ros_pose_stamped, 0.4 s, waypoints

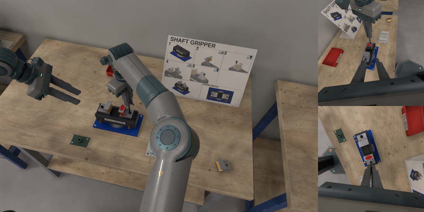R 641 165 190, 0 0 -100, 99 -16 0, 5. L 524 320 252, 39 -49 -78, -78 -63 0, 35. Base. Camera 249 -193 941, 49 27 -83, 51 -86 3
right_pose: {position: {x: 0.6414, y: 0.1648, z: 0.1897}, orientation: {x: 0.761, y: 0.648, z: 0.002, w: 0.000}}
right_gripper: {position: 0.0052}
left_pose: {position: {x: 0.5236, y: 0.3203, z: 0.2522}, orientation: {x: 0.850, y: -0.408, z: 0.300, w: 0.144}}
left_gripper: {position: 0.0346}
base: {forward: 0.0000, left: 0.0000, turn_left: 0.000}

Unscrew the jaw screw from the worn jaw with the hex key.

right_pose: {position: {x: 0.6411, y: 0.1651, z: 0.1890}, orientation: {x: 0.770, y: 0.638, z: 0.002, w: -0.001}}
right_gripper: {position: 0.0000}
left_pose: {position: {x: 0.5236, y: 0.3206, z: 0.2521}, orientation: {x: 0.850, y: -0.406, z: 0.303, w: 0.146}}
base: {forward: 0.0000, left: -0.0004, turn_left: 0.000}
